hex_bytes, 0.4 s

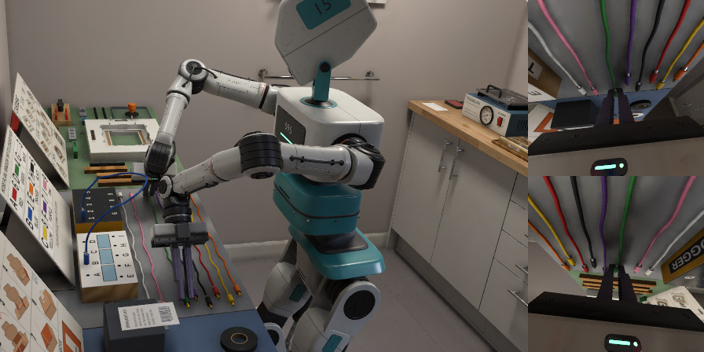R -282 816 1719, -21 74 64, -96 -2 -29, 11. L -102 813 1178, 21 74 -64, 94 3 35, 10. Base. Camera 840, 4 39 92, 100 -10 0

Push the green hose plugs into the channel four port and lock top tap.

6D48596BB7F0B09A21FFF70B77860E7FAB035ECFFF800800800
